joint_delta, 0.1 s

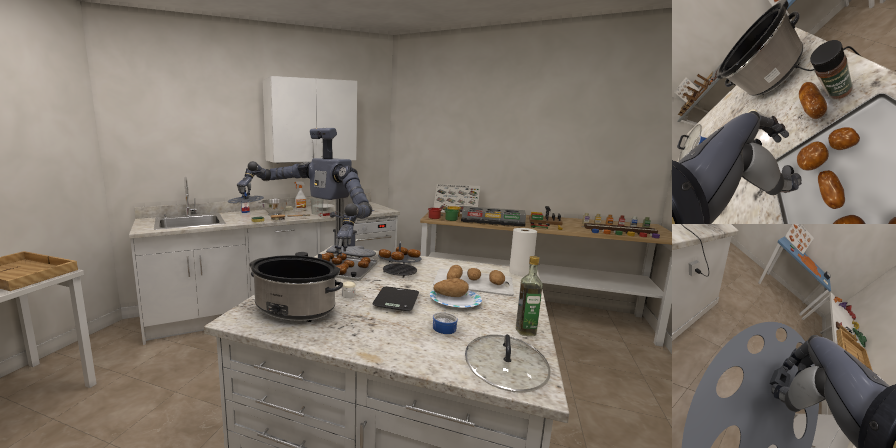R joints 70 61 -58 110 71 -73 25, 553 -261 303, 0 0 -100, 94 34 0, 9, tips 16 30 124, 15 62 126, 7 45 63, -10 43 56, -22 42 51. L joints 23 49 14 64 38 -66 -4, 532 671 128, -1 1 -100, -90 -43 1, 59, tips 15 -10 124, 24 -84 126, 6 -84 126, -10 -40 66, -21 -39 60. Torso joints 867. Base. Camera 1844 2094 715, -65 -73 -22, -75 67 0

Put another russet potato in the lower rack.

R501501501502501499501491t503531486i507468484m500500500r500500500l500500500 L518477486453494544486501t500500500i500500500m500501500r500500499l500500500 B500500500
